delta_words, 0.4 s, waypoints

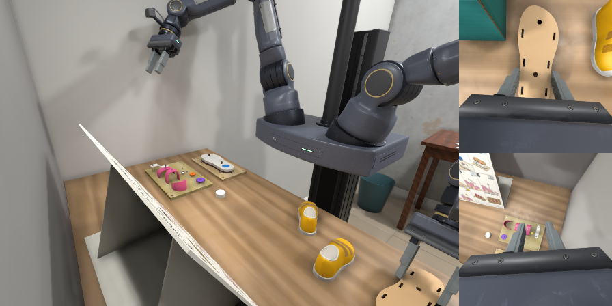R -254 17 803, -31 82 -49, -84 0 54, 35. L 367 376 299, -42 86 -28, -54 0 84, 55. Base. Camera 1173, 1 37 93, 100 -2 0

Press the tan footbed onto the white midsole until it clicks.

R right 0 tipaway 0 L up 2 tipaway 0 close 10
